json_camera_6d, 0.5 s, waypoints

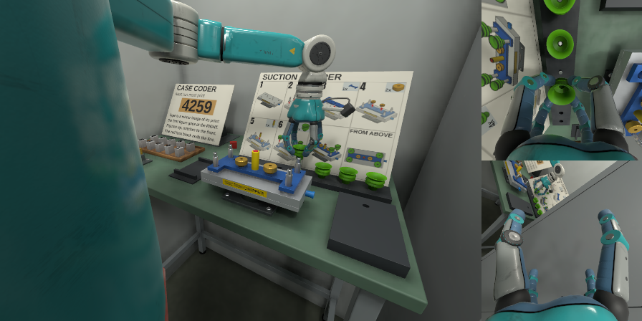R 424 9 -140, -13 -24 96, 97 -25 7, 126, tips 0 -73 123, 72 0 123, 0 72 123, -72 0 123. L 156 -29 499, 0 92 40, 25 38 -89, 32, tips 0 22 123, 22 0 123, 0 -24 123, -24 0 123. Base. Head 59 23. Camera 253, 0 -92 -40
{"right": {"position": [0.424, 0.009, -0.140], "rotation": [-0.226, -0.938, -0.262, 0.965, -0.252, 0.069], "gripper": 0.126, "thumb": [0.000, -0.073, 0.123], "index": [0.072, 0.000, 0.123], "middle": [0.000, 0.072, 0.123], "ring": [-0.072, 0.000, 0.123]}, "left": {"position": [0.156, -0.029, 0.499], "rotation": [0.969, -0.094, 0.229, 0.248, 0.384, -0.889], "gripper": 0.032, "thumb": [0.000, 0.022, 0.123], "index": [0.022, 0.000, 0.123], "middle": [0.000, -0.024, 0.123], "ring": [-0.024, 0.000, 0.123]}, "base": [0.000, 0.000, 0.000], "head": [1.029, 0.409]}

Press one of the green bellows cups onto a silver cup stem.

{"right": {"position": [0.424, 0.009, -0.141], "rotation": [-0.226, -0.938, -0.262, 0.965, -0.252, 0.069], "gripper": 0.126, "thumb": [0.000, -0.073, 0.123], "index": [0.072, 0.000, 0.123], "middle": [0.000, 0.072, 0.123], "ring": [-0.072, 0.000, 0.123]}, "left": {"position": [0.068, -0.074, 0.465], "rotation": [0.969, -0.090, 0.229, 0.246, 0.386, -0.889], "gripper": 0.017, "thumb": [0.000, 0.005, 0.114], "index": [-0.001, 0.000, 0.111], "middle": [0.000, 0.002, 0.110], "ring": [0.000, 0.000, 0.111]}, "base": [0.000, 0.000, 0.001], "head": [1.029, 0.409]}
